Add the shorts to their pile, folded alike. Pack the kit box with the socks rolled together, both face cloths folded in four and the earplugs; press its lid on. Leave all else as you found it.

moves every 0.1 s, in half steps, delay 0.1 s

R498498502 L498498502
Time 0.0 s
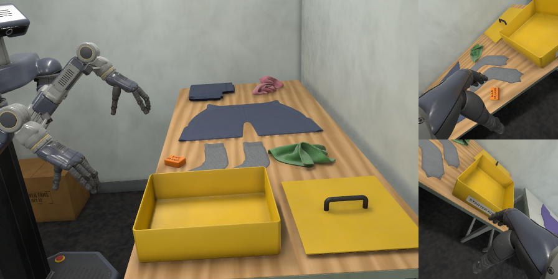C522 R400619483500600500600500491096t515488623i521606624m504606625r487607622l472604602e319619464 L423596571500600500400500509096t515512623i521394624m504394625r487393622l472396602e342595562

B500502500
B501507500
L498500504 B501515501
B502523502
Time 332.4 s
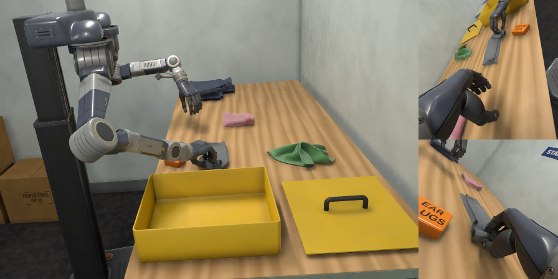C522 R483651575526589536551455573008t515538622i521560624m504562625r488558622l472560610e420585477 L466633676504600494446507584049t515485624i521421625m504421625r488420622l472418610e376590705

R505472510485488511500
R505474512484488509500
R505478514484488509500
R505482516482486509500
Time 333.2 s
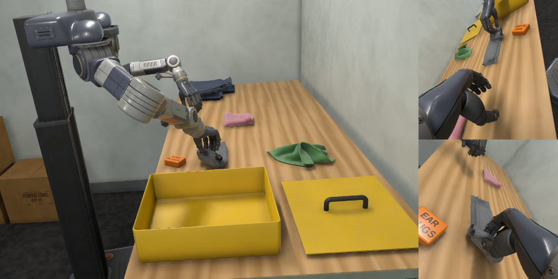C522 R485643581507599513539485591008t515538622i521560624m504562625r488558622l472560610e452563482 L466633676504600494446507584049t515485624i521421625m504421625r488420622l472418610e376590705

R507492524480486509500
R507494524478486507500e569426582
R507496524478484505500e550454573
R505500524478484505500e535484558
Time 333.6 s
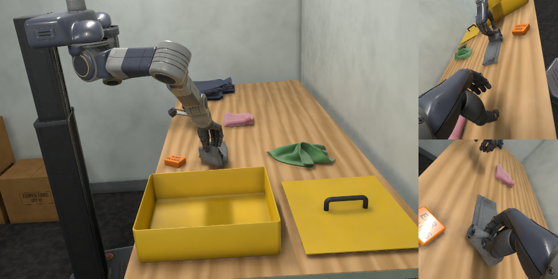C522 R487642585500600497529503596008t515538622i521560624m504562625r488558622l472560610e471544498 L466633676504600494446507584049t515485624i521421625m504421625r488420622l472418610e376590705

R505500524478486505500e527504547
R505502522478486505500
R505504520478486503500
R505504520478486503500
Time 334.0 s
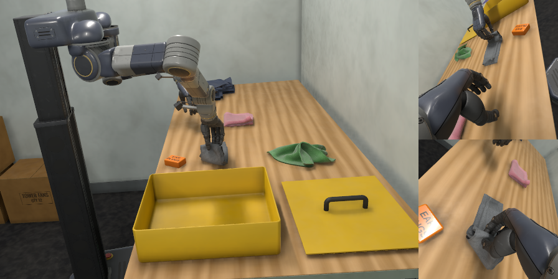C522 R489643590497598480517520596008t515538622i521560624m504562625r488558622l472560610e478543510 L466633676504600494446507584049t515485624i521421625m504421625r488420622l472418610e376590705

R505504522480486503500
R503506520482488503500
R501510516482488503500
R501514514482488501500
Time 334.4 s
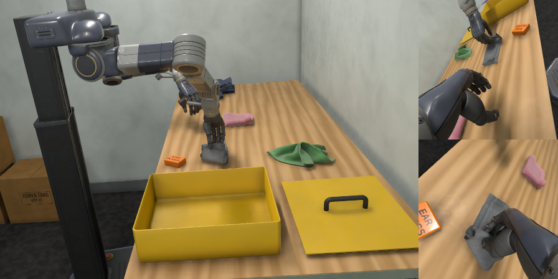C522 R490644594497594465507535593008t516538622i521560624m504562625r488558622l472560610e482544522 L466633676504600494446507584049t515485624i521421625m504421625r488420622l472418610e376590704

R503516512484490499500t500502500
R500510506492494500500
R498504500498498500500i500498500
R500500498m500499500r500499500l500499500
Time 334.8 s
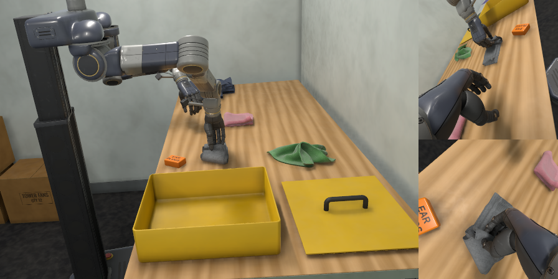C522 R490647596499590456501544590007t516538623i521560624m504562625r488558622l472560610e484546531 L466633676504600494446507584049t515485624i521421625m504421625r488420622l472418610e376590704

Rt500503500
Rt500503499i500497499
Rm500498500r500499500l500499500
Rt500503499
Rr500499500
R498498500508500500500
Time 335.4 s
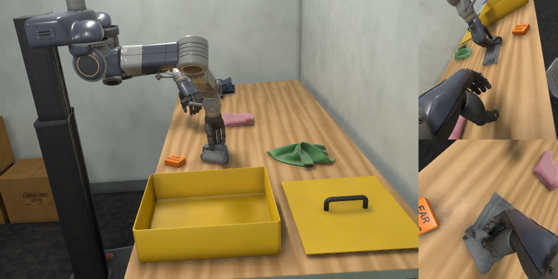C522 R490647596500590456501544590006t516538623i521559624m504560625r488557622l472558610e484546531 L466633676504600494446507584049t515485624i521421625m504421625r488420622l472418610e376590704

R498496500516500499500e494504470
R498496500520500499500t500502500i500498500r500501500l500501500
R498496500520500501500t500496501i500502501m500502500r500505500l500505500
R498496502520500501500t499492501i500504500m500504500r500508500l500507500
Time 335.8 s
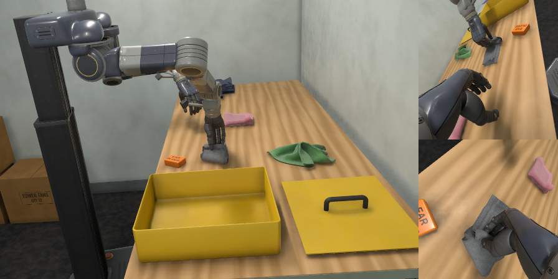C522 R490647597500594465501535594006t516538623i521559625m504560625r488556622l472558610e483547526 L466633676504600494446507584049t515485624i521421625m504421625r488420622l472418610e376590704

R498496502520500499500i500504500l500506500
R498496502520500499500t500491500i500506500m500505500r500507500l500507500e488520465
R500496502520500499500t500496500i500504500m500503500r500503500l500504500
R498496502520500499500t500494500i500506500m500506500r500506500l500507500
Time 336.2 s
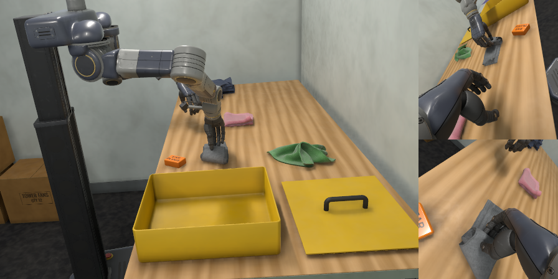C522 R490646598500598480501520598019t515530624i521564625m504564625r488565622l472566610e480551518 L466633676504600494446507584049t515485624i521421625m504421625r488420622l472418610e376590704

R498498500520500501500t500497500i500503500m500504500r500503500l500504500
R498498502518500501500t500493500i500507500m500507500r500507500l500507500
R498498504516500499500t500496500i500504500m500503500r500503500l500503500e485526477
R498496506514500499500t500492500i500507500m500507500r500507500l500507499
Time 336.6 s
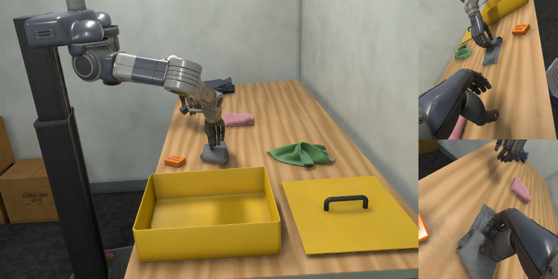C522 R490646600500600494501506600031t515524624i521570625m504571625r488571622l472573610e476557510 L466633676504600494446507584049t515485624i521421625m504421625r488420622l472418610e376590704

R498498506514500499500t500496500i500503500m500503500r500503500l500503499
R498498506514500499500t500492500i500507500m500507500r500508499l500507500
R498498506514500499500t500497500i500503500m500503500r500503499l500503500
R498498506514500499500t500493500i500508500m500508500r500508500l501506500
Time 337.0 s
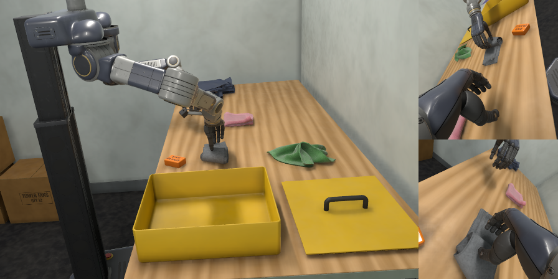C522 R490645602500600505501495600045t515517624i521577625m504577625r488577622l472580609e473563505 L466633676504600494446507584049t515485624i521421625m504421625r488420622l472418610e376590704

R498498506512500499500l500505500
R499500510510500499500r500504500
R499504512508500500500
R499508514
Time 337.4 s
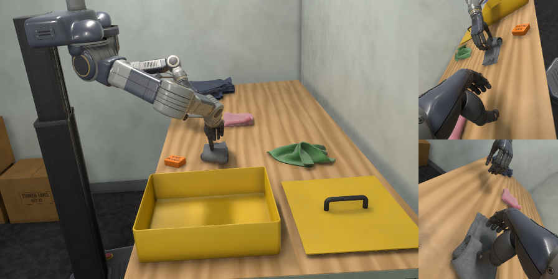C522 R490645604500599514501486599059t515510624i521584625m504584625r488585622l472587609e469570503 L466633676504600494446507584049t515485624i521421625m504421625r488420622l472418610e376590704

R499506514504500500500
R498492502e500500498
R497476486e499482486
R497468478e495480480
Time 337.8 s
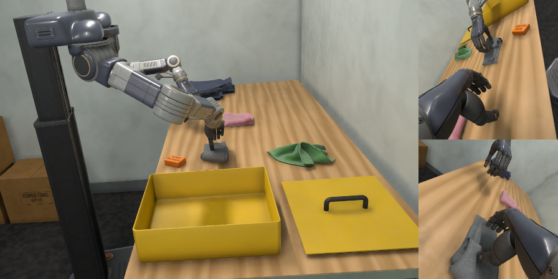C522 R491646607501598517501483598060t515510624i521584625m504585625r488585621l472587609e469572504 L466633676504600494446507584049t515485624i521421625m504421625r488420622l472418610e376590704

R497468478e493480478
R499468478
R499470478
R497480486
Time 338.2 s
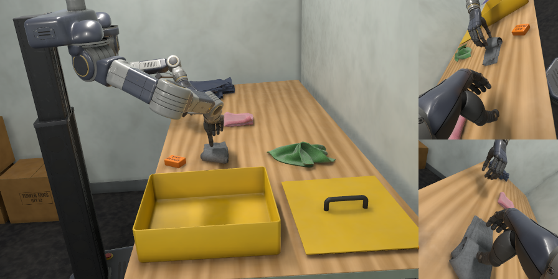C522 R491639602501598517501483598060t515510624i521584625m504585625r488585621l472587609e468568499 L466633676504600494446507584049t515485624i521421625m504421625r488420622l472418610e376590704

hold
hold
hold
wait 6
R499504482502506500500
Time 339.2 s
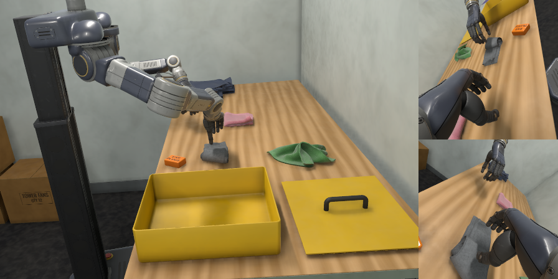C522 R490636600500599517501483599060t515510624i521584625m504585625r488585621l472587609e467566497 L466633676504600494446507584049t515485624i521421625m504421625r488420622l472418610e376590704

R498510466506510500500
R496516460506512500500
R494522462506512500500e462520470
R494528466506510500500e460526474
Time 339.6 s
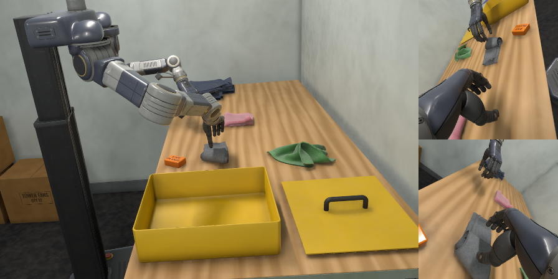C522 R490639595502598520507480598060t515510624i521584625m504585625r488585621l472587609e461569492 L466633676504600494446507584049t515485624i521421625m504421625r488420622l472418610e376590704

R494534470506508500500e457538480
R496536474506506500500e457544488
R495536480506504500500e462542494
R495532488e476532501
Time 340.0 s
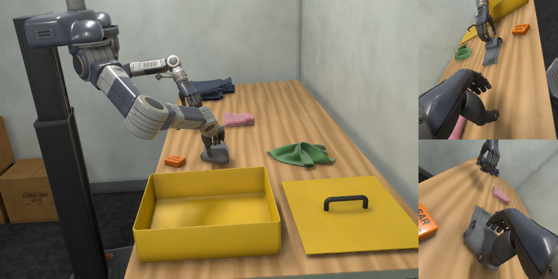C522 R490646589503597525514475596060t515510624i521584625m504585625r488585621l472587609e452577487 L466633676504600494446507584049t515485624i521421625m504421625r488420622l472418610e376590704

R498526496
R500520500
R500514500
hold
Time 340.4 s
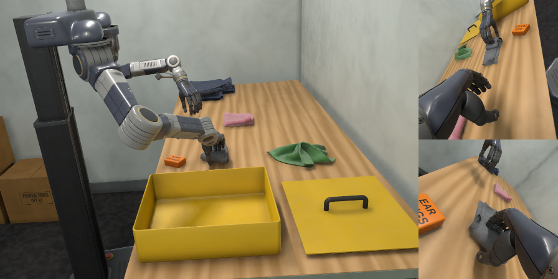C522 R489652587504596526514473595060t515510624i521585625m504585625r488585621l472587609e448583488 L466633676504600494446507584049t515485624i521421625m504421625r488420622l472418610e376590704

R498506498t500502500i500497500m500497500r500498500l500498500
R498506502502500498500t500506500m500499500r500494500l500494500
R498504504504500498500t500508500i500496500m500498500
R498504504506500500500t500510500i500496500
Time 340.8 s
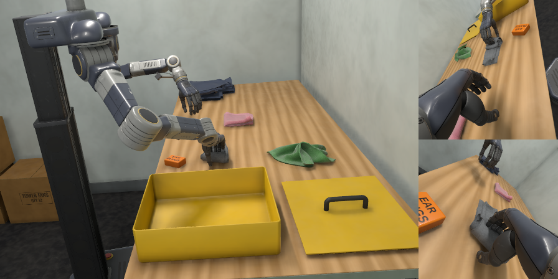C522 R490652587504596526514474595057t515511624i521583625m504583625r488582621l472584609e448583488 L466633676504600494446507584049t515485624i521421625m504421625r488420622l472418610e376590704

R500504504506500500500m500498500r500497500l500498500
R498502506506500500500t501506500i500495500m500497500r500497500l500497500
R498502506508500498500t500503500m500497500r500496500l500497500
R498502504508500498500t500504500i500496500m500496500r500497500l500497500
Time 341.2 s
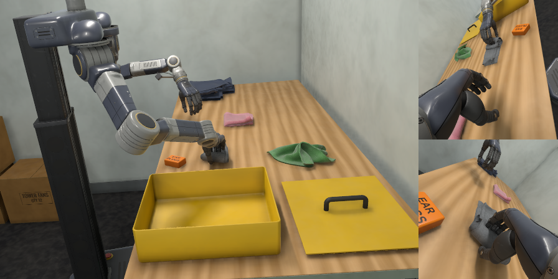C522 R490653589504595530514470594044t515521624i521579625m504581625r488577622l472579609e445586489 L466633676504600494446507584049t515485624i521421625m504421625r488420622l472418610e376590704

R498502502508500500500t500505500i500496500m500496500r500497500l500497500
R500502504508500500500i500496500r500497500l500497500
R500502504508500498500t500504499i500496500m500497500r500496500l501496500
R500500504510500497500t500504499i500496500m500496500r500496500l501496500
